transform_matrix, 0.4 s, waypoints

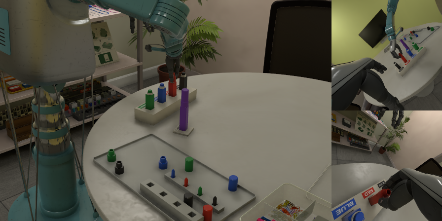R 387 -298 124, 0 -1 -100, 85 52 -1, 20, tips 14 27 124, 22 63 126, 4 62 125. L 479 -11 234, 1 -26 -97, -4 97 -26, 96, tips 15 12 123, 21 -106 124, 4 -106 125. Base. Camera -721 -1359 747, 64 63 -45, 71 -70 2
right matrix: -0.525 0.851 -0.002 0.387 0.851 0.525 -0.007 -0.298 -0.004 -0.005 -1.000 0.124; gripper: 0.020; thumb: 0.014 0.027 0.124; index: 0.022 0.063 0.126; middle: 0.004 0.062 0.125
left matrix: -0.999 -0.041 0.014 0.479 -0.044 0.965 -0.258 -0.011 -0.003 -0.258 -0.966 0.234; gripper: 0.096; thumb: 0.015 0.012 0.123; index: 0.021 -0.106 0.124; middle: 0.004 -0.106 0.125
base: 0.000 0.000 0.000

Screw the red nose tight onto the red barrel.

right matrix: 0.109 0.994 0.001 0.388 0.994 -0.109 -0.007 -0.297 -0.007 0.002 -1.000 0.124; gripper: 0.006; thumb: 0.018 0.046 0.119; index: 0.021 0.050 0.122; middle: 0.005 0.057 0.123
left matrix: -0.999 -0.046 0.017 0.478 -0.049 0.966 -0.254 -0.010 -0.005 -0.255 -0.967 0.234
